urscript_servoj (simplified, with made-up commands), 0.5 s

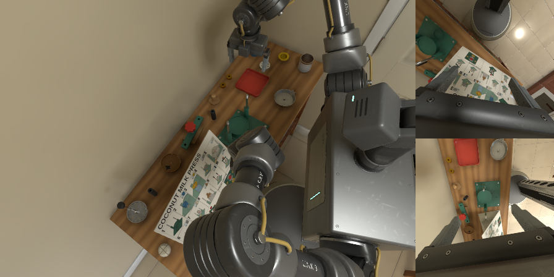R joints 155 49 -126 128 -80 41 83, 375 -351 1282, 0 0 -100, -97 25 1, 110. L joints 139 2 -107 128 -47 30 -134, 325 24 1207, 0 0 -100, -10 99 0, 110. Torso joints 839. Base. Camera 308 251 1993, 19 -38 -91, -97 -20 -11
right: servoj([2.7025, 0.8534, -2.2037, 2.2293, -1.3990, 0.7171, 1.4546])
right: rq_move(0)
left: servoj([2.4319, 0.0426, -1.8698, 2.2417, -0.8132, 0.5167, -2.3414])
left: rq_move(0)
set_torso([0.839])
set_base([0.000, 0.000, 0.0000])

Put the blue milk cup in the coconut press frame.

right: servoj([2.6418, 0.9554, -2.2879, 2.1811, -1.4416, 0.5740, 1.2241])
right: rq_move(88)
left: servoj([2.4317, 0.0416, -1.8700, 2.2401, -0.8134, 0.5174, -2.3421])
set_base([0.000, 0.000, -0.0001])
